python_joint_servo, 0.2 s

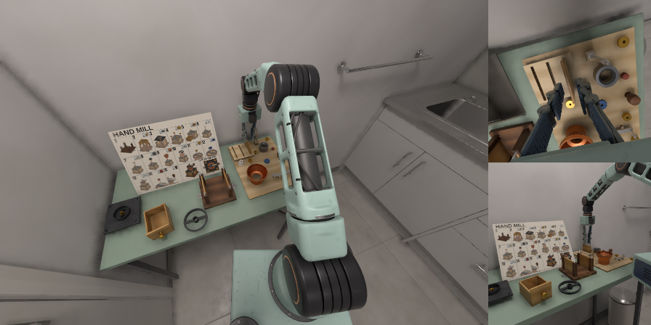R joints -7 52 6 66 -5 61 -7, 652 111 111, 1 0 -100, 34 -94 0, 26. Torso joints 379. Base. Camera -3 135 690, 64 0 -77, 0 -100 0
arm.servo_j([-0.120, 0.915, 0.103, 1.151, -0.092, 1.073, -0.120])
arm.gripper.move(0.026)
torso.move(0.379)
base.move(0.000, 0.000, 0.000)

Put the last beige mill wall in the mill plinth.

arm.servo_j([-0.122, 0.931, 0.102, 1.155, -0.093, 1.053, -0.118])
